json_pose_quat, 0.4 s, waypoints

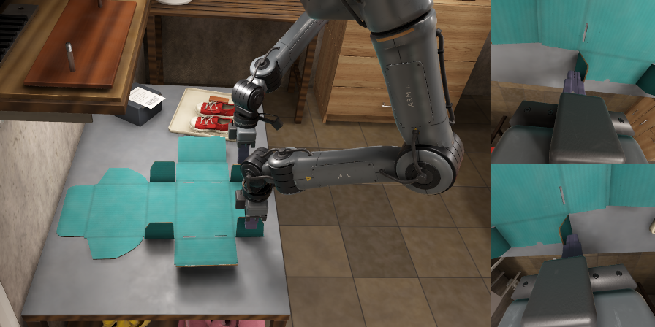R 140 -114 74, 0 11 -99, -1 -99 -11, 0. L 144 125 73, 0 -11 -99, -2 -99 11, 0. Base. Camera 314 908 964, -13 -74 -66, -99 11 8
{"right": {"position": [0.140, -0.114, 0.074], "rotation": [0.053, -0.999, 0.006, -0.002], "gripper": 0.000}, "left": {"position": [0.144, 0.125, 0.073], "rotation": [0.054, 0.999, -0.008, 0.000], "gripper": 0.000}, "base": [0.000, 0.000, 0.000]}

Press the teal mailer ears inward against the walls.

{"right": {"position": [0.139, -0.139, 0.071], "rotation": [0.019, -1.000, 0.007, 0.000]}, "left": {"position": [0.145, 0.149, 0.071], "rotation": [0.019, 1.000, -0.008, 0.000], "gripper": 0.005}}
